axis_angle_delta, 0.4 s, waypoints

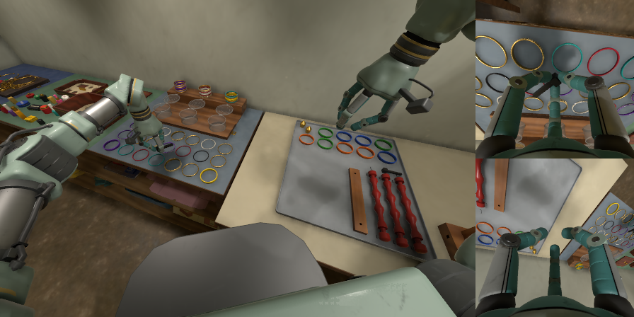R 400 -341 297, 13 15 -98, 55 81 20, 27, tips 0 -22 147, 19 11 147, -19 11 147. L 638 213 69, 0 0 -100, -10 100 0, 13, tips 0 15 146, 12 -7 146, -13 -7 146. Base. Head -10 48. Camera 103 -15 551, 66 -12 -75, -17 -98 0

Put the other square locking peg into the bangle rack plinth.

right position: 0.8 -11.0 -7.9; rotation: -0.07 0.17 -0.98 28.4; gripper: 2.8; thumb: 0.0 0.0 0.0; index: 0.0 0.0 0.0; middle: 0.0 0.0 0.0
left position: 0.0 0.0 0.0; rotation: -0.73 0.68 0.05 0.1; gripper: 0.0; thumb: 0.0 -0.6 -0.3; index: -0.7 0.5 -0.4; middle: 0.9 0.6 -0.5
base: 0.0 0.0 0.0
